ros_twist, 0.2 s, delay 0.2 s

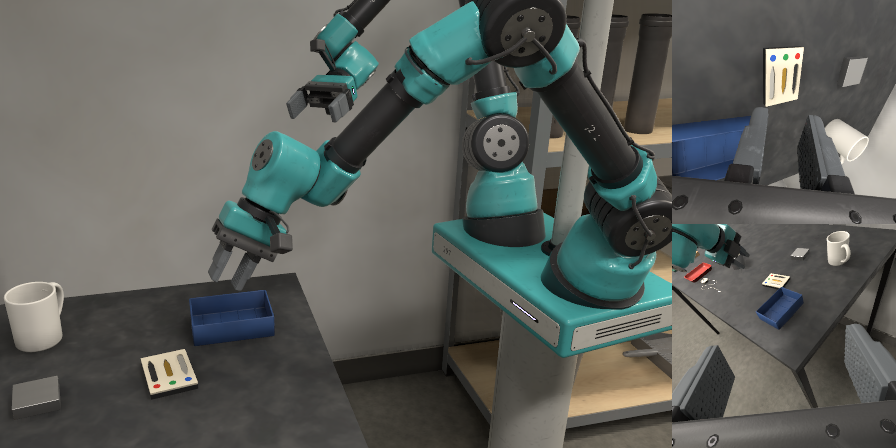R 432 -271 311, 75 57 -32, 58 -81 -7, 94. L 719 122 171, 52 8 -85, 85 -11 51, 28. Camera 920 1051 656, -35 -85 -39, -93 38 0

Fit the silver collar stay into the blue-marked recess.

right_twist: {linear: {x: 0.000, y: 0.000, z: 0.000}, angular: {x: 0.00, y: 0.00, z: 0.00}}
right_gripper: {position: 0.094}
left_twist: {linear: {x: -0.038, y: 0.004, z: 0.004}, angular: {x: -0.04, y: -0.10, z: -0.06}}
left_gripper: {position: 0.028}
